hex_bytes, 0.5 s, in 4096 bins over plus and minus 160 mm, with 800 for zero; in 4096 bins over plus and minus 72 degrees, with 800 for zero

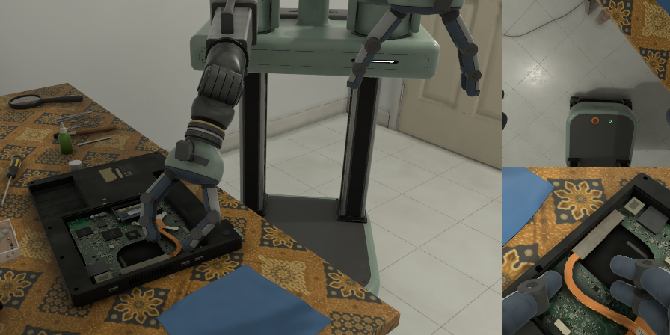R -117 434 600, -28 73 -62, -95 -15 26, 39, tips 0 -29 146, 12 28 147, -12 28 147. L 213 201 627, 0 100 0, -99 0 12, 126, tips 0 75 145, 12 -74 147, -12 -74 147. Camera 465, 0 47 88, 100 0 0

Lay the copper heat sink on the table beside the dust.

7F28617D5800800800AEA800800800800800800800800800800800800800800800000800800800800800800800800800
